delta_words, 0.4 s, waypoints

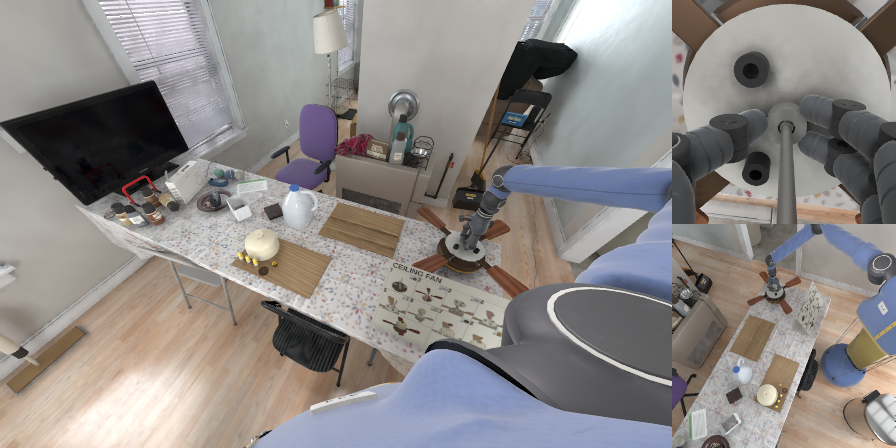R 601 828 672, 0 100 -1, 32 1 95, 23, tips 0 -24 176, 15 21 177, -15 23 177. Base. Head -23 46. Camera 1699, 0 72 69, 100 1 0

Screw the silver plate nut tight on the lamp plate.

R left 4 up 41 tipaway 0 open 2t500498501i500501501m500501501 E501500
